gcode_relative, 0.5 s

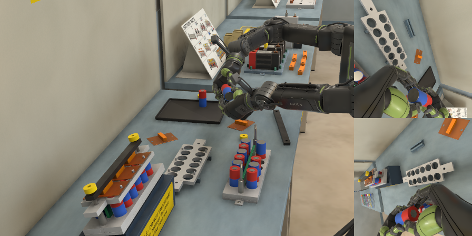R 515 -108 245, 12 99 0, 62 -7 -78, 26, tips 15 27 124, 24 67 125, 5 69 125, -10 43 56, -22 42 51. L 520 -48 241, -9 -100 1, -61 7 79, 23, tips 15 -27 124, 25 -66 125, 7 -66 125, -10 -40 61, -21 -40 55. Base. Camera 922 1377 822, -15 -90 -40, -98 18 -4

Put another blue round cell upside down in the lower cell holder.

T1 G91 G1 X0.0 Y0.0 Z0.0 A0.0 B0.0 C0.0 S44.1
T1 M100 (thumb) -0.3 -10.3 0.3
T1 M100 (index) 0.7 9.0 0.1
T1 M100 (middle) 1.0 8.3 0.3
T1 M100 (ring) 0.3 -1.5 5.6
T1 M100 (little) -0.2 -1.3 2.8
T2 G91 G1 X0.5 Y-0.2 Z-0.3 A0.0 B0.0 C0.0 S8.3
T2 M100 (thumb) -1.0 4.1 2.4
T2 M100 (index) 0.0 -1.8 1.1
T2 M100 (middle) 0.0 -2.4 1.4
T2 M100 (ring) 0.2 -1.0 -3.6
T2 M100 (little) -1.2 -0.7 -3.9
